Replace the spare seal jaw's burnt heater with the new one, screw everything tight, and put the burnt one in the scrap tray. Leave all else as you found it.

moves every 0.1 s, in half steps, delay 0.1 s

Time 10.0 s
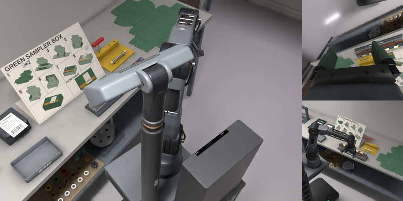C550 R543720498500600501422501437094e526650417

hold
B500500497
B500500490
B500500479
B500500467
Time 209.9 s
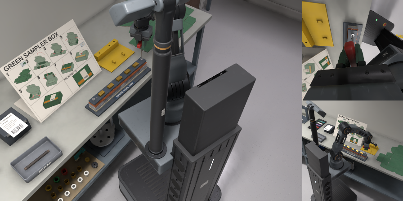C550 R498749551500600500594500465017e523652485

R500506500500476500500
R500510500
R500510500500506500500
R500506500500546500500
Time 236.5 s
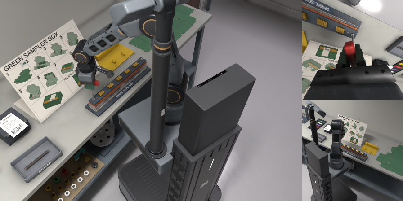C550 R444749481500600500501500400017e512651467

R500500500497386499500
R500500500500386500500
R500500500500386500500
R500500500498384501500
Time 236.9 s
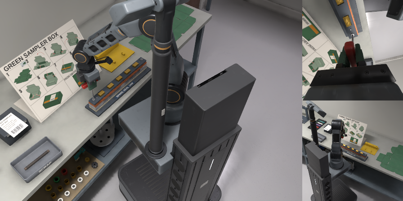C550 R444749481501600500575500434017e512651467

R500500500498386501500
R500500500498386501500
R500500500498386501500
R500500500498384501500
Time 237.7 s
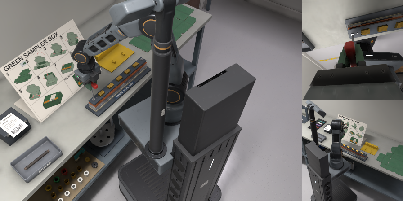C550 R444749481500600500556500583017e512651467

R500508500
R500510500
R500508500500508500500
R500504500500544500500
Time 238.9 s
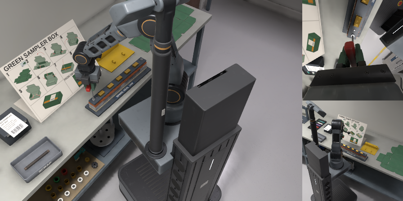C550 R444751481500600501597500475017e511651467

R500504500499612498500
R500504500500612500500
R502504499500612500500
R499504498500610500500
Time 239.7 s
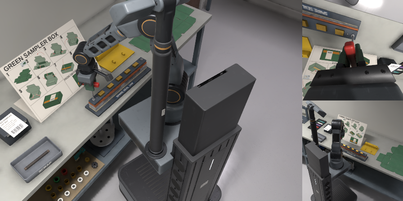C550 R444751481500600500478500402017e511651467

R500504500500612500500
R500504500500612500500
R500504500502612499500
R499504498502610499500
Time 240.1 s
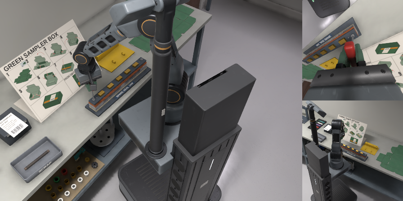C550 R444751481500600500409500458017e511651467

R500504500502612499500
R500504500500610500500
R500504500500612500500
R500504500500610500500
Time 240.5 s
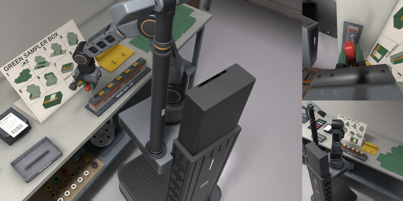C550 R444751481500600500407500537017e511651467

R500504500502602499500
R500504500500566500500
hold
hold
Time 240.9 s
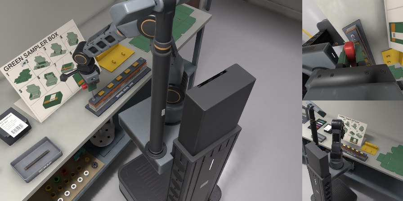C550 R444751481500600500444500583017e511651467

R502504499500502500500
hold
hold
R500500500500496500500
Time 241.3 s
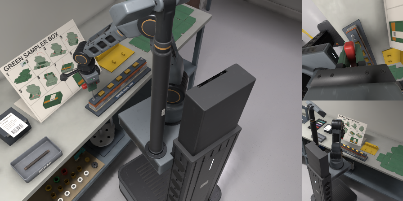C550 R444751481500600500444500583017e511651467

R500494500500492500500
R500490500500488500500
R500490500500486500500
R500494500499480498500
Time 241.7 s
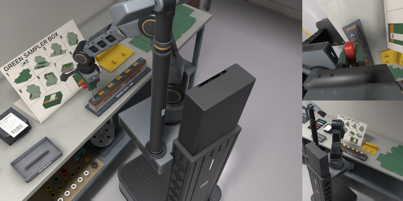C550 R444750481500600500439500579017e512651467

R500498500499470498500
R500500500500438500500
R500500500498404501500
R500500500498388501500
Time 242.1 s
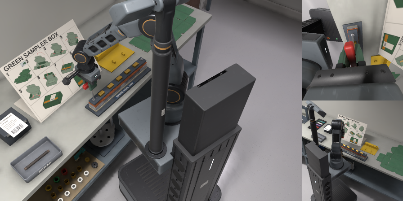C550 R444749481500600500415500552017e512651467

R500500500498386501500
R500500500498386501500
R500500500500386500500
R501500502500386500500
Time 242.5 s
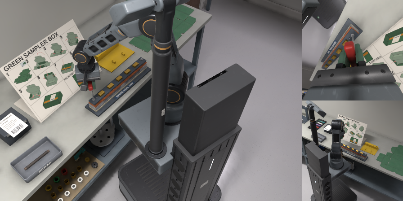C550 R444749481500600500404500471017e512651467

R501500502498384501500
R500500500497386499500
R500500500499386498500
R500500500500384500500
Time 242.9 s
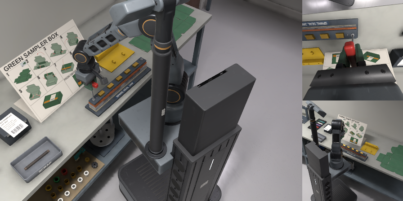C550 R444749481501600500459500409017e512651467

R500500500498386501500
R500500500498388501500
R500500500498386501500
R501500502498386501500
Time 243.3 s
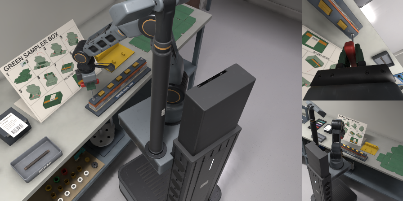C550 R444750481500600500542500409017e512651467

R501500502500386500500
R500500500500384500500
R499500498498386501500
R500498500498386501500
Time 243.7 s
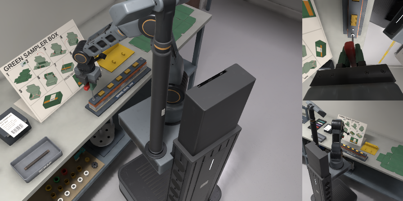C550 R444750481500600500596500472017e512651467

R500498500500388500500
R500500500500386500500
R500500500498386501500
R500500500498386501500
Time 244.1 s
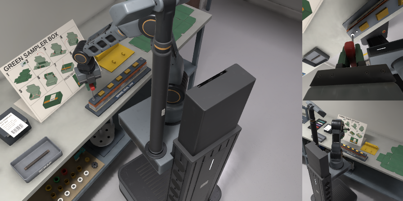C550 R444750481500600500584500554017e512651467

R500500500498394501500
R500504500500432500500
R500508500
R500510500
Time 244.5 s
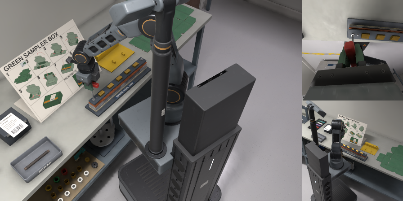C550 R444750481500600500539500592017e512651467

R500508500500508500500
R500506500500548500500
R500506500500592500500
R500506500500614500500
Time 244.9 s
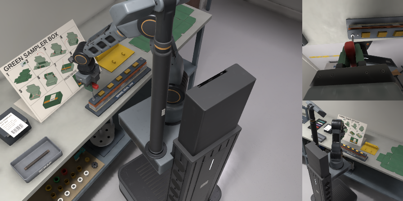C550 R444751481500600500559500581017e511651467

R500506500500616500500
R500506500500618500500
R500506500500618500500
R500506500500618500500
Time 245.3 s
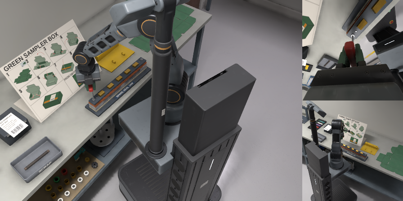C550 R444751481500600500600500509017e511651467

R500506500500618500500
R499506498500620500500
R499506498500618500500
R499506498500618500500
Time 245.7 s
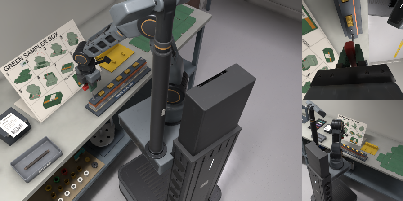C550 R444751481500600500571500429017e511651467

R500506500500618500500
R500506500500618500500
R500506500500620500500
R499506498500620500500
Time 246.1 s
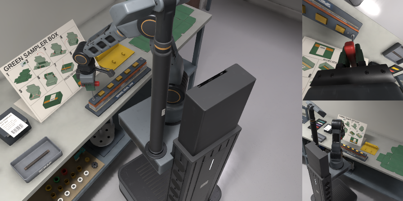C550 R444751481500600500492500400017e511651467

R499506498500620500500
R499506498500618500500
R500506500500610500500
R500506500500570500500
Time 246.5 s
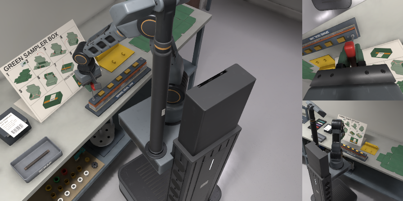C550 R444751481501600500419500441017e511651467

R500506500500528500500
hold
R500506500500504500500
hold
